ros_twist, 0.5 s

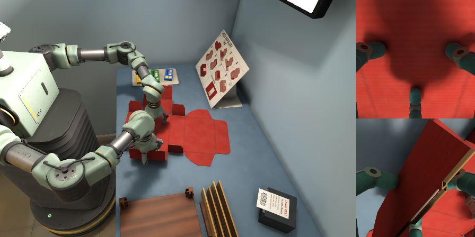R 541 -104 57, 2 13 -99, 2 99 13, 45, tips 0 -31 133, 26 15 132, -26 15 133. L 549 89 17, -1 0 -100, 88 48 -1, 84, tips 0 50 147, 44 -25 147, -42 -25 147. Base. Camera 651 -631 870, 1 67 -74, 100 4 5

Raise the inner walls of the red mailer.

right_twist: {linear: {x: 0.002, y: 0.133, z: 0.070}, angular: {x: 0.00, y: 0.00, z: 0.00}}
right_gripper: {position: 0.042}
right_thumb: {thumb_x: 0.000, thumb_y: 0.002, thumb_z: 0.000}
right_index: {index_x: 0.000, index_y: 0.000, index_z: 0.000}
right_middle: {middle_x: 0.000, middle_y: 0.000, middle_z: 0.000}
left_twist: {linear: {x: 0.000, y: 0.001, z: 0.000}, angular: {x: 0.00, y: 0.00, z: 0.00}}
left_gripper: {position: 0.088}
left_thumb: {thumb_x: 0.000, thumb_y: 0.000, thumb_z: 0.000}
left_index: {index_x: 0.000, index_y: 0.000, index_z: 0.000}
left_middle: {middle_x: -0.006, middle_y: -0.002, middle_z: -0.002}
cmd_vel: {linear: {x: 0.000, y: 0.000}, angular: {z: 0.000}}
